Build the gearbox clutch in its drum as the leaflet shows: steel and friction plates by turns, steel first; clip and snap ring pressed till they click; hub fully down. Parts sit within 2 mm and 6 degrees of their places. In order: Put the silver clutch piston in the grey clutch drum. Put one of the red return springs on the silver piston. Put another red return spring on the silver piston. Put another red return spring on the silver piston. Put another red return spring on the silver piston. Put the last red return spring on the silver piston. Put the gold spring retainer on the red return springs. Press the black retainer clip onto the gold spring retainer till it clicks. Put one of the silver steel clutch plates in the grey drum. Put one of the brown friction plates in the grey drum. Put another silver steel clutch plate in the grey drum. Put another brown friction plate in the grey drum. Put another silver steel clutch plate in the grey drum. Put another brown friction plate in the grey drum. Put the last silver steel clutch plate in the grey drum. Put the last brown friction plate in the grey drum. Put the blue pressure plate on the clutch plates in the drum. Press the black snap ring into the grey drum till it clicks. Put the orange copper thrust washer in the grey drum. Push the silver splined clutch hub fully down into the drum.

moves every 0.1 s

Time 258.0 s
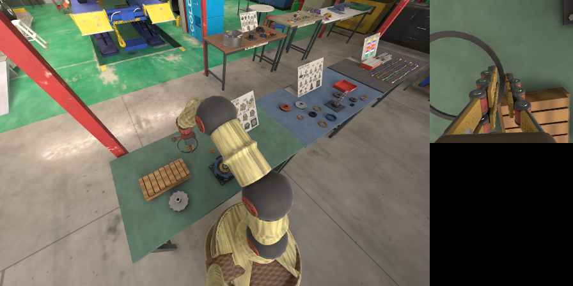C554 R455703387499600501547501412011e500565320

R505441501499470499500
R505443502500470500500
R507445502500470500500
R510447502500470499500
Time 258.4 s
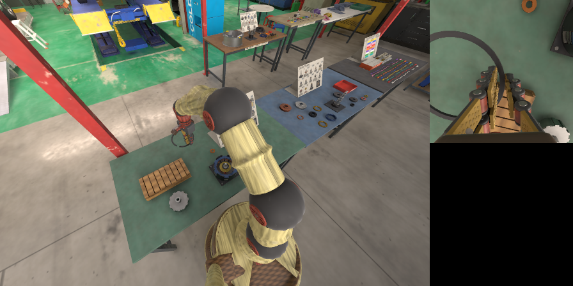C554 R457680388499600501580501441011e506554312

R513450502499470499500
R517453504499470500500
R521457505500470500500
R531468507500470500500
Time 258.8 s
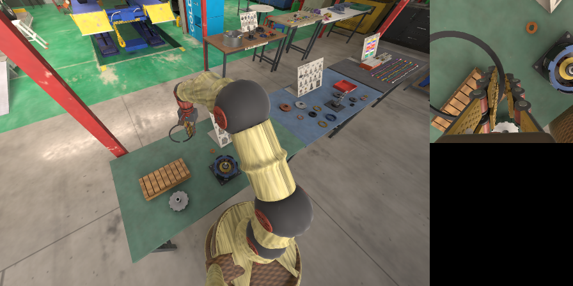C554 R463660389500600500598500481011e512547306

R539480508500470500500
R545491506500470500500
R547496503500470500500
R547498496500470499500
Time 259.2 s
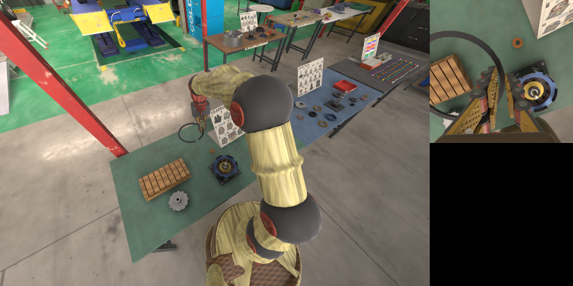C554 R481656392499600500597501526011e520544303

R546497490500470499500
R546498484500470499500
R544500480500470500500
R540511478500470500500
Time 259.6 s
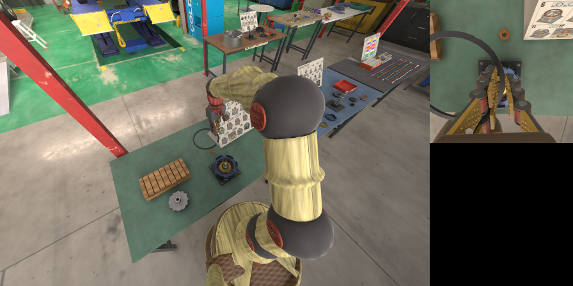C554 R499656387499600501576500565011e527540296

R535523479499470499500
R526538484499470499500
R518547490499470500500
R512555492500470500500
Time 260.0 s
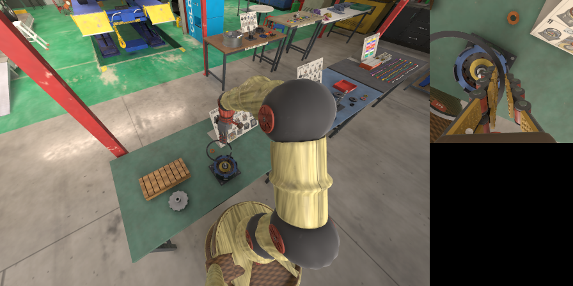C554 R510671381500600500541500591011e530542297

R508557494500471500500
R505554495500474500500
R503550496500479500500
R502540497501486501500
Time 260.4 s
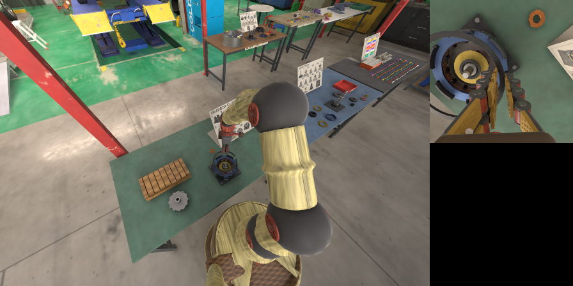C554 R513695379500600500504500600011e528550308

R501529498501492501500
R501514499
hold
hold
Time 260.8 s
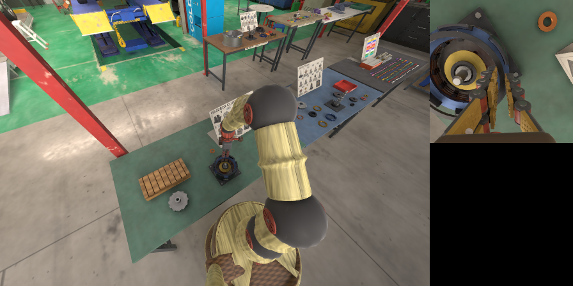C554 R513704378500600501497499600011e527554312

hold
R499501501498500500500
R498505502
R498511502498500500500
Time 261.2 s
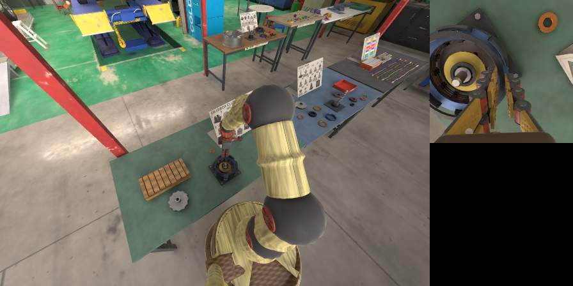C554 R512705379500600499497501600011e527555314

R500514500
R501512499
R501508499
R501503499
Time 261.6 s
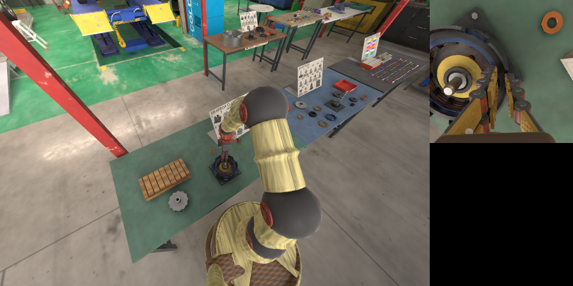C554 R512710379500600498497502600011e526558318

hold
hold
R500498499
R500496499
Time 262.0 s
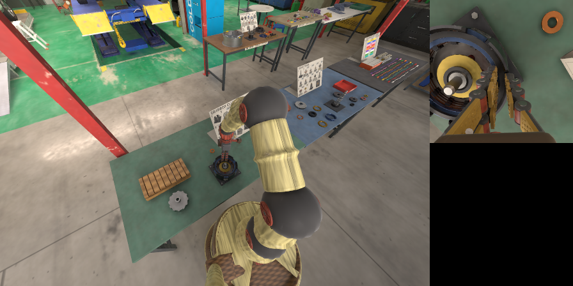C554 R512710379500600498497502600011e526558318

hold
hold
R500496499500500500514
R500496499500500500507
hold
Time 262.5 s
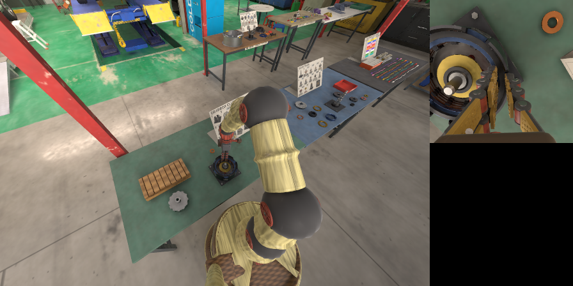C554 R512710379500600498496502600011e526558317

hold
R501498499
hold
R501495500
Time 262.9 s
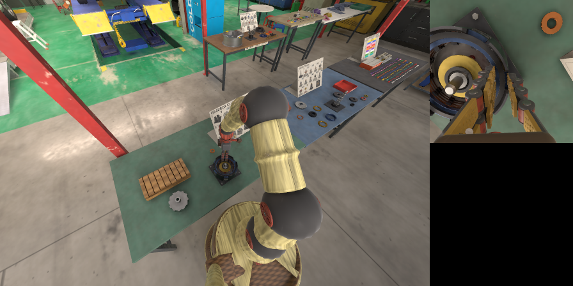C554 R512710379500600498497502600018e526558317

R501488499
R501481499
R501479499
R501483499
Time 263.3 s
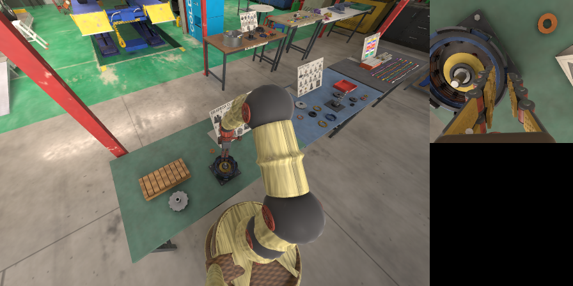C554 R512703379500600498497502600018e527554314

hold
R501498499
hold
hold
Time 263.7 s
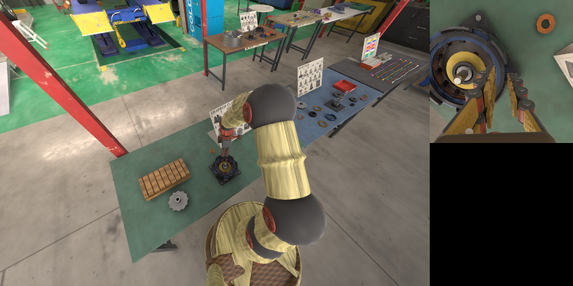C554 R512702379500600498497502600018e527553313

R493494508500501500532
R483492519501502500500
R471500532501504500500
R464514539501505500500
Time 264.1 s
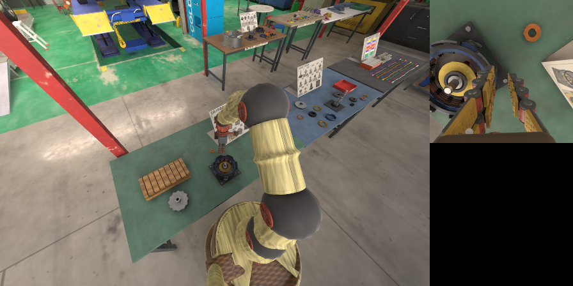C554 R505700387500600499500501600023e523556318

R464525539501506500500
R470529532501505500500
R482528519502504501500
R492523509
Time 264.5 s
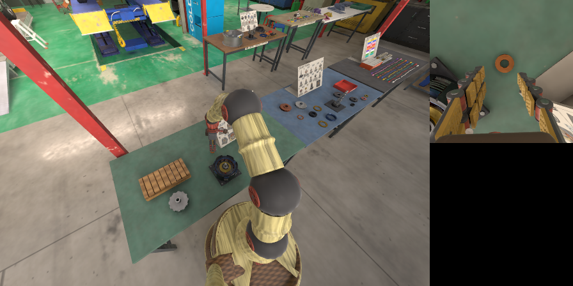C554 R493713400501600499507501600050e516568329

R499512502502501501500
hold
Re499508501
R501499499
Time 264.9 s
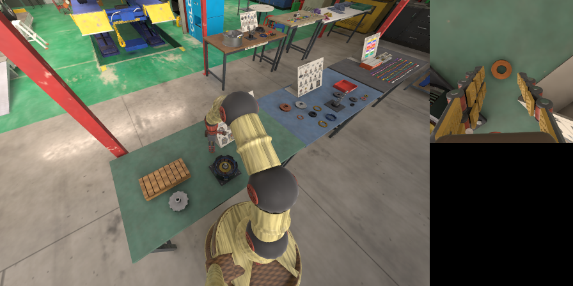C554 R492716401500600500508500600050e515571332

hold
R501501500
R500511500
R500522500
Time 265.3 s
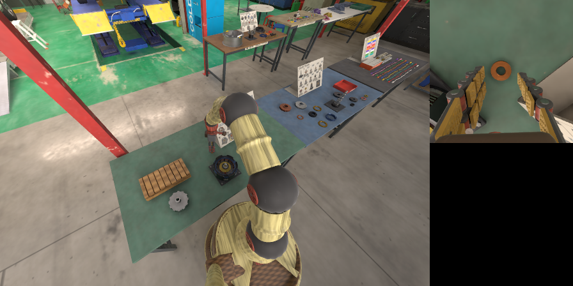C554 R492718402500600500508500600050e514573333

R500524500
R501519500
R501509499
hold
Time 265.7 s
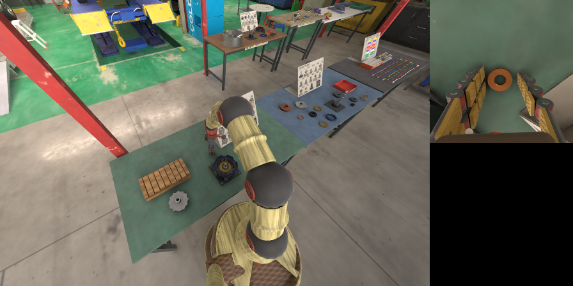C554 R492726402500600500508500600050e513578335

hold
hold
R501500498500500500490
R502500497500500500490
R502500497500500500490
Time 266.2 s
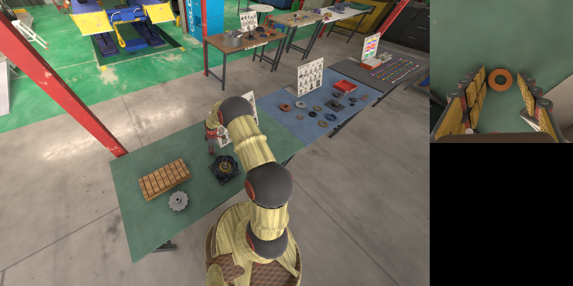C554 R491726402500600500508500600050e513578336

hold
hold
R501500499500500500490
R501500499500500500490
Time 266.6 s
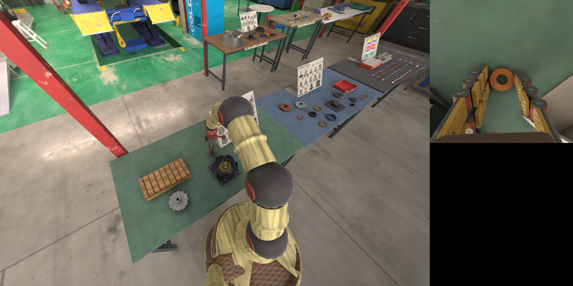C554 R491726401500600500508500600040e513578336

R501500499500500500490
R501500499500500500490
R501500499500500500462
hold
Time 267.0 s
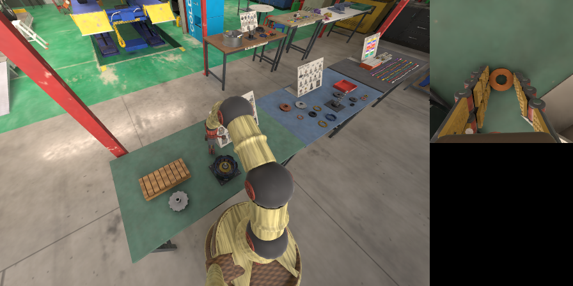C554 R491726401500600500508500600037e513578336

hold
R502495499
R502486498
R504467494
